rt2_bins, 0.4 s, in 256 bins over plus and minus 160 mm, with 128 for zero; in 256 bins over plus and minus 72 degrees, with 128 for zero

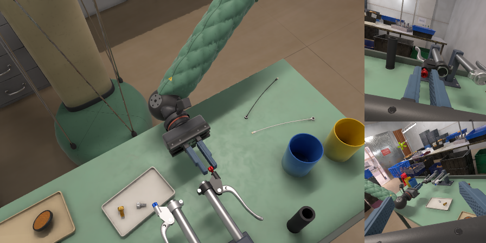R 521 -294 326, 72 69 -7, 68 -72 -18, 110. L 820 163 110, 100 0 0, 0 -100 0, 15. Camera 1054 3 777, -48 22 -85, 51 86 -6

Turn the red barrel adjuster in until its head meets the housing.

0 126 126 128 128 128 128 0 127 131 123 128 128 128 220
